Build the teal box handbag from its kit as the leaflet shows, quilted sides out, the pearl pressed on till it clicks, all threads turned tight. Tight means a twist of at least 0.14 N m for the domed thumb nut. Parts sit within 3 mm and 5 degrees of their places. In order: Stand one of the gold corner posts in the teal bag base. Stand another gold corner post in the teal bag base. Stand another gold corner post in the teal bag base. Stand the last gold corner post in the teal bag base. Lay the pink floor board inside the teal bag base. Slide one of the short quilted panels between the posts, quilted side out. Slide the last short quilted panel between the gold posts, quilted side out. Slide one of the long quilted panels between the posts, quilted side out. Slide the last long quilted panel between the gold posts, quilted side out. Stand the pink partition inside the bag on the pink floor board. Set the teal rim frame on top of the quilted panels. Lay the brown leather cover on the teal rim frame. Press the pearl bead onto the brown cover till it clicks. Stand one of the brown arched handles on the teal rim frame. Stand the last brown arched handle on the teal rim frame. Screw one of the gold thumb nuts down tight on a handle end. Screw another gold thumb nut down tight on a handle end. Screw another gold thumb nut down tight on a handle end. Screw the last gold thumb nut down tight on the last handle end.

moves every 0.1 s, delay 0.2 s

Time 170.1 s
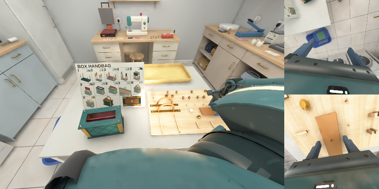C545 R619637351499600500499500600072e624535291 L367540284501600500460501408110e379506213 E471546

hold
R500500500
R500500500500500500479
hold
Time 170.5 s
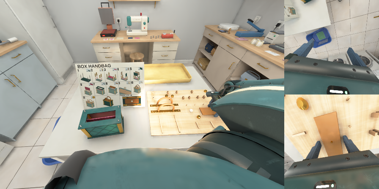C545 R619639351499600500499500600072e623536292 L367540284501600500460501408110e379506213 E471546

hold
hold
hold
hold
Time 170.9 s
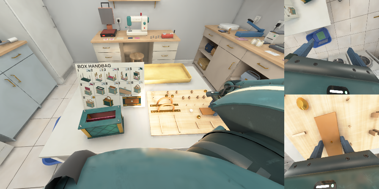C545 R619639351499600500499500600054e623536292 L367540284501600500460501408110e379506213 E471546

hold
R500501500500500500497
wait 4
R500498500
R500493500
R499483500e506499487
R497472500e506499482
